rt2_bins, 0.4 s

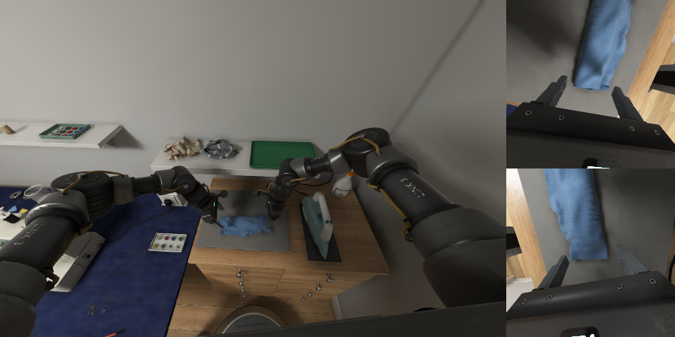R 523 -109 940, 1 21 -98, 100 -3 0, 86. L 528 106 941, 0 -33 -94, -100 0 0, 84. Base. Head -5 45. Camera 132 -8 1645, 70 -6 -71, -9 -100 0

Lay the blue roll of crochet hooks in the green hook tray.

0 128 127 127 128 128 128 56 129 126 128 129 128 124 58 128 128 128 128 128
